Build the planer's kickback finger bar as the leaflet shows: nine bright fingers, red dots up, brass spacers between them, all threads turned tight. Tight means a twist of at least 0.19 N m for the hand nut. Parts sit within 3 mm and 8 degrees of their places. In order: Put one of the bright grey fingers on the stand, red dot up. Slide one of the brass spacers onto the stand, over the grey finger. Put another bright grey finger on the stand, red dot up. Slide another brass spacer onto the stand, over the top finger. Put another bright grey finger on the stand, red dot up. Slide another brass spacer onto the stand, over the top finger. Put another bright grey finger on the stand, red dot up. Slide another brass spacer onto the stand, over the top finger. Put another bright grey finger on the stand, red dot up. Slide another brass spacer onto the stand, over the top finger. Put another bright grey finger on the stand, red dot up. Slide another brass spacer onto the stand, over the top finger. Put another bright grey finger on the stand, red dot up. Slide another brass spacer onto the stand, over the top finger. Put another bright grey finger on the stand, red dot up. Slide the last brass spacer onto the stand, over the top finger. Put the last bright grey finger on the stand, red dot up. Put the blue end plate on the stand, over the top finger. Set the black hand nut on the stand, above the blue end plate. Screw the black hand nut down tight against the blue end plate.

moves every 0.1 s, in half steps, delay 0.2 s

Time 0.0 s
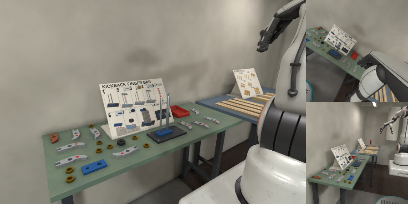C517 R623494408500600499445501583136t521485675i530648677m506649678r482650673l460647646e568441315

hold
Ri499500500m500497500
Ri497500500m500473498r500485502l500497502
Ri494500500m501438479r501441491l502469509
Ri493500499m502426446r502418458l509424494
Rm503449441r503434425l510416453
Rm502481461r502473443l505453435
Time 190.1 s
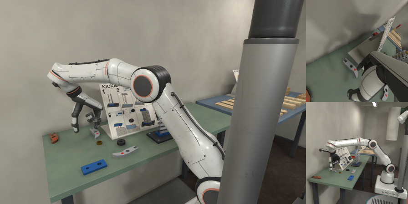C517 R421592439490599488565516575053t521515676i521617679m509562605r486557594l470555585e501521370

R490536526
R495530515
R499524504
R490520493
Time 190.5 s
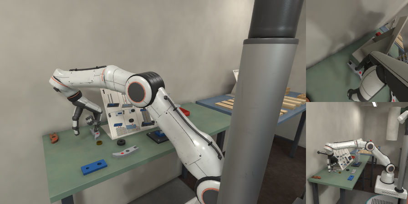C517 R418600445491599488565515575052t521515676i521616678m509562605r486557594l470555585e497526374

R475520486i502503500
R464520480
R460506479i501500500
R460506479i501498500
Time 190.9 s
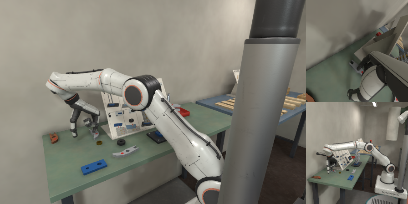C517 R414602444491599489565514575053t521515676i521619678m509562605r486557594l470555585e494529374

R466506481i501497500
R479506487
Ri501497500
Ri501497501
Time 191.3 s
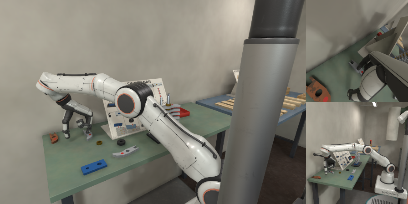C517 R407602441491599490565514575053t521515676i521619678m509562605r486557594l470555585e489535374

hold
R499504496t500502501
R499492496t500505499i500499500
R501476496t501510491
R506452500505504506500t501511483i499500500
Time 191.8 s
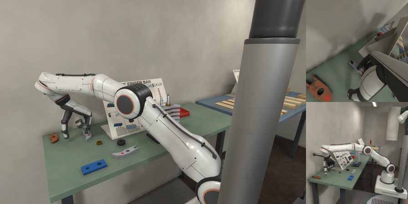C517 R406602441491599489565514575053t521516677i521619678m509562605r486557594l470555585e488536374

R511434504512508510500t500505488i500501500
R517448505521514513500t500502492
R522480509529520515500t501506493
R522514511529522513500t501509493i500494500m500500499r500500499l500500499
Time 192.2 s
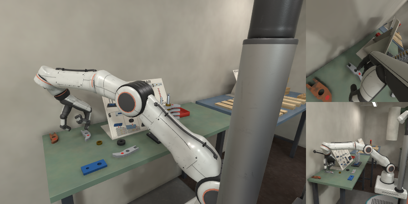C517 R407593441487599493567514573040t522528662i521618678m509562605r486557594l470555585e490532373

R522532511527520513500t500501498i500499500m500500501r500501500l501500500
R518540510520512509500t500499499i500495498r500501500
R515536507511506504500i500491488r500500501l500500501
R510524503i501487481
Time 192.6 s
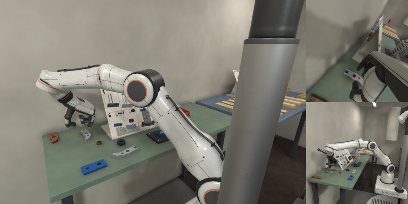C517 R410594445477596516576507565032t523535655i521615678m509562605r486557593l470555584e498523367

R506508500t500500501i502490485
Rt500505498i500496503m500500497r500500497l501500498
Rt499497502i499504504m499500500r500500499l501500500
R502498501t500498503i500501498
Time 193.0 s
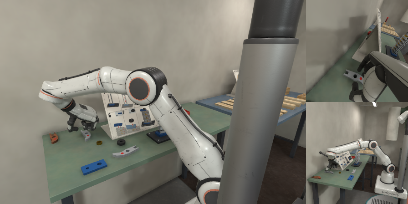C517 R412600446476595522577505563027t523533655i523601660m509562606r486557594l469555585e499521367

Rt500503503i502493493m500500498r500500498l500500498
Rt501512499i503486493m501500495r500500496l501500496
Rt501514496i502486494r500500496l501501496
Rt500495497i499505498m500500503r500500503l500500503
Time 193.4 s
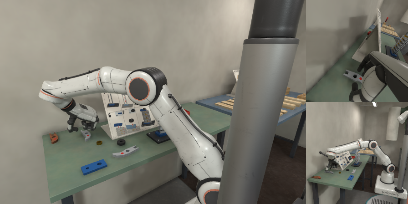C517 R412600446476595522577505563026t523534657i523600660m508562605r486557593l470555584e498522367

Rt500490499m500500503r500500503l500500503
Ri499509501m500500503r500500503
Rm500500502l500500501
R507510511
